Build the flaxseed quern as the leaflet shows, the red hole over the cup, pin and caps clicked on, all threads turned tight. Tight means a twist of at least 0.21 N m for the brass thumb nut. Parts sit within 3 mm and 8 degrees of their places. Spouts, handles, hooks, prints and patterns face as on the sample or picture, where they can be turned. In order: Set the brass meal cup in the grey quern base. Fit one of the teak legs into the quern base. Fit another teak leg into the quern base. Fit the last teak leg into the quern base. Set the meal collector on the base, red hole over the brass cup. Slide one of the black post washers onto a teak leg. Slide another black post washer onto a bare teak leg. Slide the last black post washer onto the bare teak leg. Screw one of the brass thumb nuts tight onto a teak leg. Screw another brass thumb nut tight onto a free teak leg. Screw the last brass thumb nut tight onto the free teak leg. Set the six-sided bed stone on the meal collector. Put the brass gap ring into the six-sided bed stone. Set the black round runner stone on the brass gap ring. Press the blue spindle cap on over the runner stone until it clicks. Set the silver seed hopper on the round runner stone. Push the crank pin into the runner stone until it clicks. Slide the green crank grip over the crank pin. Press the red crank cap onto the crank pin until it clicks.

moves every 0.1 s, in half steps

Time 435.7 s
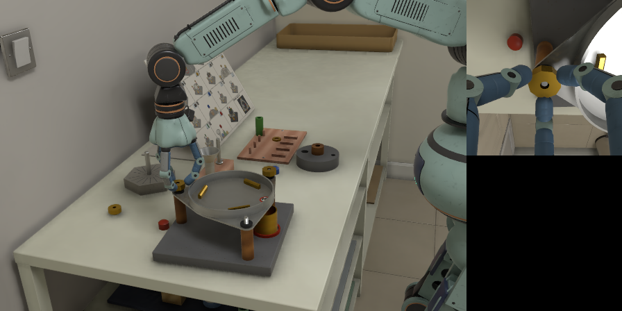C525 R465632507500600500568500427027t500478646i518511646m481511646e544536523

R501510498500514500500t500501500i499499500m501500500
R503506499500556500500t500506497i491494496m508495496
R503506499500592500500t500512494i484491491m515491492
R500504500500608500500t500514493i482490490m517490491
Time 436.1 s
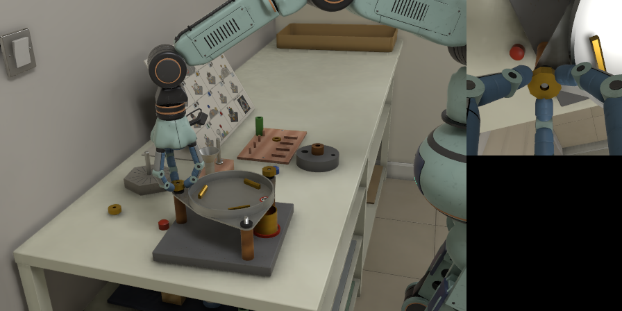C525 R465633507500600500528500404025t500479646i518509645m482511646e544536523

R501504498498612499500i483492491
R501504498498612499500
R500504500500610500500
R500504500500610500500
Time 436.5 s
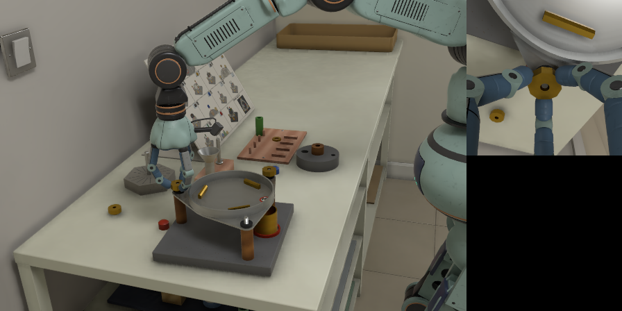C525 R465633507500600500458500409025t500480646i518510645m482510645e544536523

R500502500500612500500
R500504500498610499500
R500504500498610499500
R500502500500612500500
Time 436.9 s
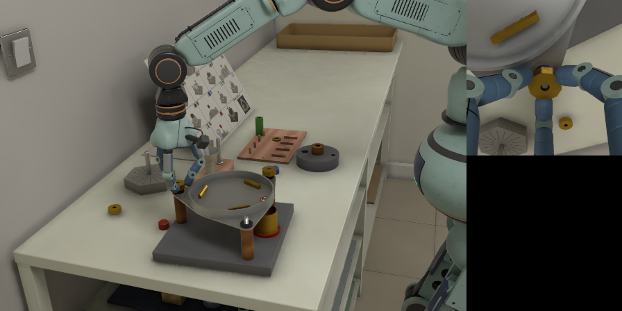C525 R465633507500600500405500470025t500480646i518510645m482510645e544536523

R500504500501610498500
R500504500498610499500
R500502500500610500500
R500504500500610500500
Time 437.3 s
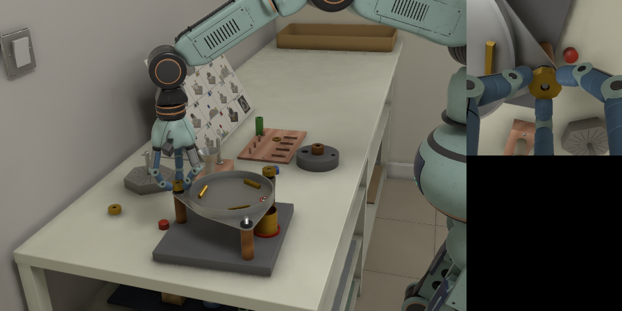C525 R465633507500600500418500558025t500480645i518510645m482510645e544536523

R500504500500610500500
R499502502500610500500
R499504502500610500500
R500504500500610500500
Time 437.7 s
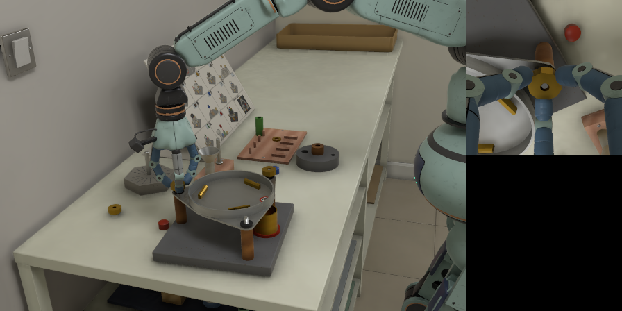C525 R465633507500600500487500599025t500480645i518510645m482510645e544536523

R500502500500610500500
R499504502498610499500
R501504503500600500500
R502502501500562500500
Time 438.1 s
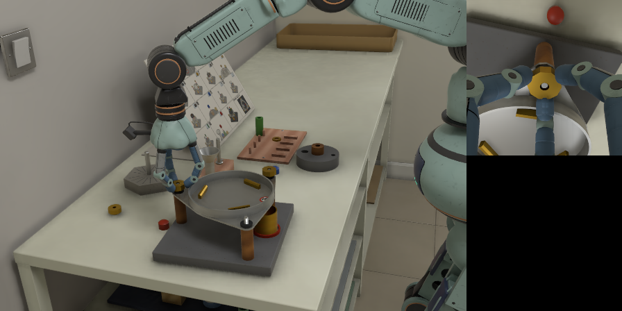C525 R465633507500600500559500581025t500479646i519508645m484511645e544536523

R500504500500524500500
Ri481494491m513489492
hold
R502502501500498500500t500510496i485495494m509491495
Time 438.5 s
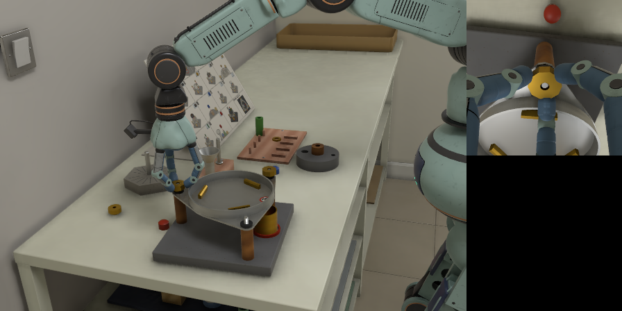C525 R465633507500600500562500578025t500479646i519508645m484512645e544536523

R502490501500492500500t500503498i495499498m503497498
R501478503500480500500t500499500i501500500m499501500
R499476502501452503500t500498500i502501500m499502500
R500484500499428502500
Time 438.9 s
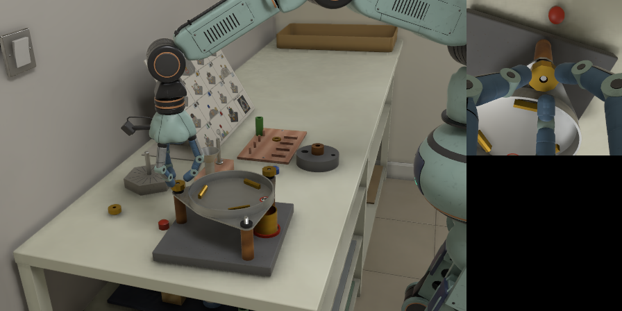C525 R465629507500600500540500591027t500478646i520509646m483512645e545534523

R500500500500416500500i502502501m497501501
R499502502500412500500t500498500i502503500m496501501
R500500500500412500500i501503500m496500501
R500500500500414500500t500498501
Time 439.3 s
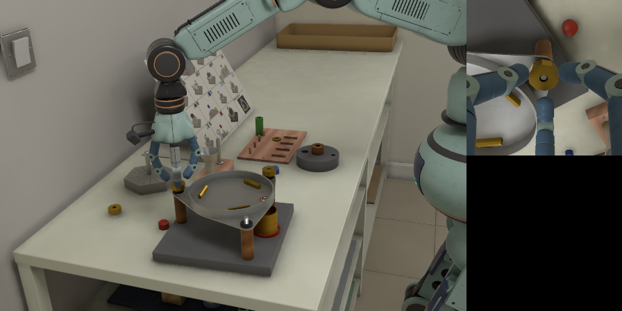C525 R465630507500600500476500597033t500475646i522511646m480513646e545534523

R500500500500414500500
R499502502500416500500t500499500
R499514502500434500500t500504498i494497498m505497498
R500526500500456500500t500505500i497499501m503498501
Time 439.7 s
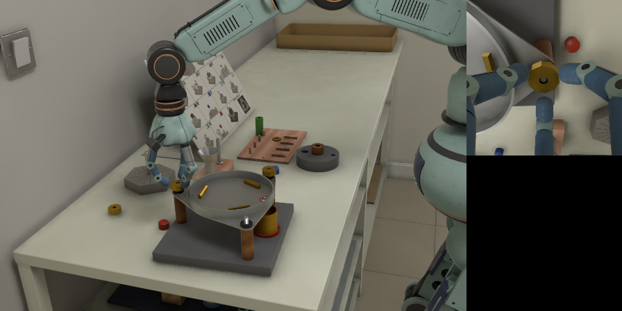C525 R465632507500600500429500570030t500476646i520511645m481512645e544535523

R500520500500486500500i497499501m503498501
R502510501500514500500t500497501i503502501m502499501
R502504501500550500500t500502499i496498498m503498498
R500502500500578500500t500508496i488494494m510494494
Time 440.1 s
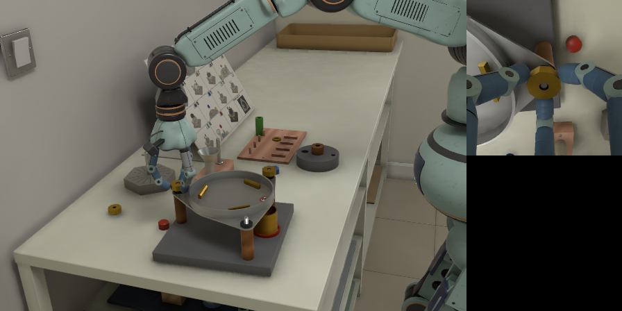C525 R465633507500600500439500579029t500476647i521511646m483511647e544536523

R500500500500590500500t500515494i482490491m516490491
R500500500500594500500t500514494i482490491m516490491
R500498500500596500500i484491491
R500496500500586500500t500510496i488493494m512492494
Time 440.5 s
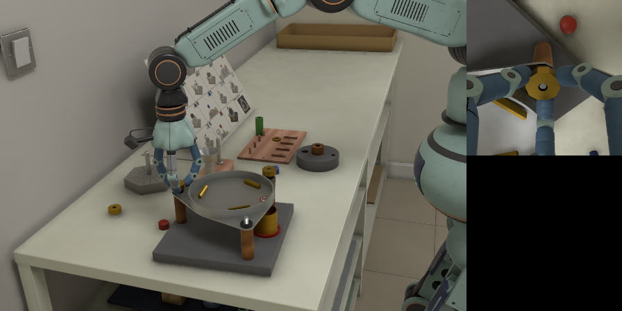C525 R465634507500600500512500599024t500478646i517510645m484510645e544536523

R498484499500546500500t500503498i496498498m504497498
R498472499500500500500t500499500i501501500m499500500
R500474500499458502500t500498500i502501500m498501500
R500486500500432500500
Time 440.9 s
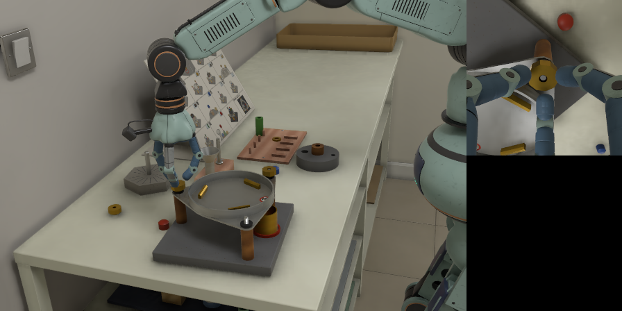C525 R465630507500600500504500600027t500477646i518511645m483511646e545534523

R500500500500420500500i503501501m496502501
R500502500500418500500t500498501i503501501m496502501
R502500501500418500500i502501501
R500502500500422500500t500499500i500501500m500499500
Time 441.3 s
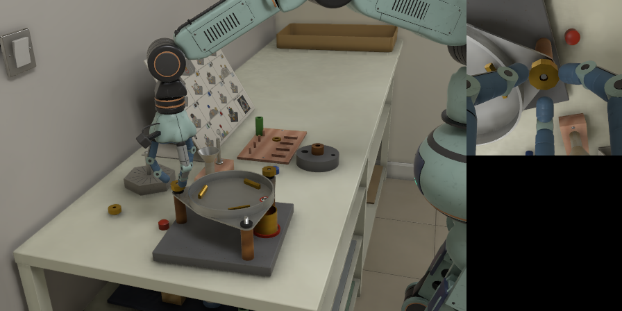C525 R465630507500600500445500584033t500475647i521512646m479513646e545534523

R500516500500438500500t500501500m500499500
R500526500500458500500t500505500i496498500m504497500
R500520500500484500500
R500506500500512500500t500501500i501500500m504498500
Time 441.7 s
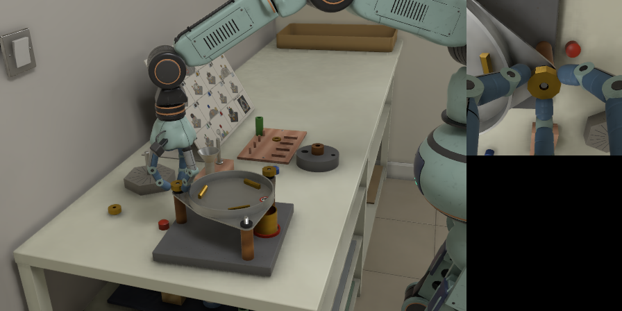C525 R465633507500600500427500569028t500477647i519511647m482511647e544536523

R500502500500550500500t500504498i497498498m503498498
R500504500500580500500t500509495i489494494m510494494
R500502500500592500500t500514494i483491492m514490492
R500500500500594500500t500514494i482491491m515490491
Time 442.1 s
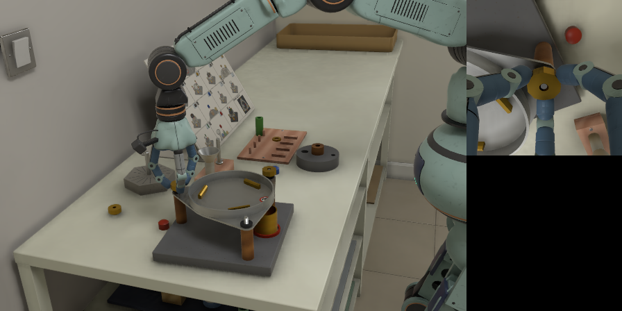C525 R465634507500600500468500595026t500479646i519510645m484511645e544536523

R499500502500594500500t500512495i484493493m512490493
R499500502500588500500t500509496i487495495m509492495
R500500500500556500500
R500500500500520500500t500511496i485495494m511490494
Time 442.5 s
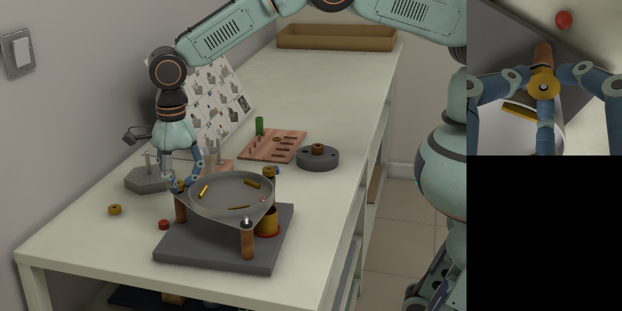C525 R465634507500600500527500596025t500479646i519509646m484511645e544536523

Rt500513495i483494492m512489493
Rt500514494i481493491m514488491
R499498502t500511496i485495494m511490494
R499486502500494500500t500503498i495498498m504497498
R499474502500480500500t500499500i501501500m499501500
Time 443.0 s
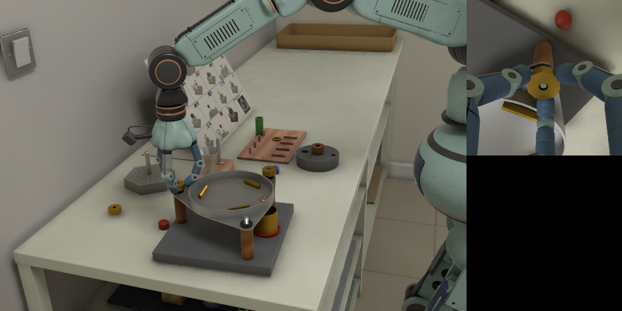C525 R465633507500600500525500597026t500478646i519510646m484511646e544536523

R499474502500448500500t500498500i502501500m498501500
R500484500500418500500
R501500498500402500500t500497500i502502500m496502500
R499504497500400500500t500498500i501502500m496501500
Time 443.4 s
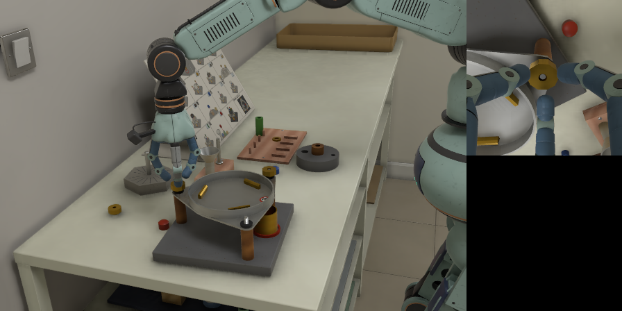C525 R465630507500600500481500598029t500477646i521510646m482512646e545534523

R500502500500400500500i501502501m496501501
R500500500500400500500
R500498500500400500500
R500500500500400500500
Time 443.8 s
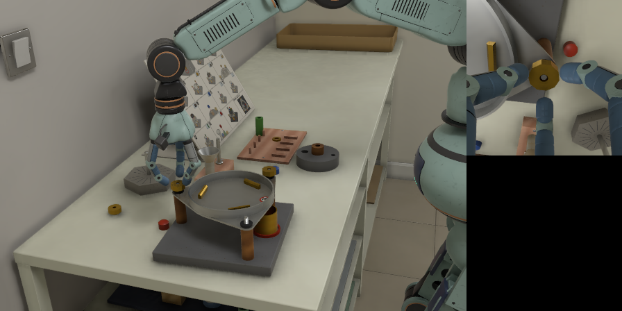C525 R465630507500600500414500551034t500475646i522513647m478513647e545534523

R500502500500398500500
R500500500500398500500
R500500500500400500500
R500500500500400500500
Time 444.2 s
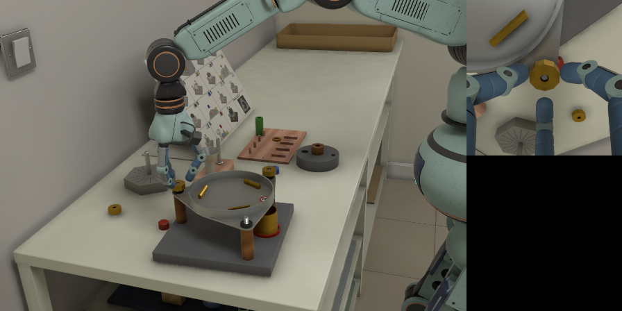C525 R465630507500600500403500477034t500475646i522513647m478513647e545535523

R500500500500400500500
R500500500500400500500t500499500
R500500500500400500500
R500502500500404500500i499499499m501499499
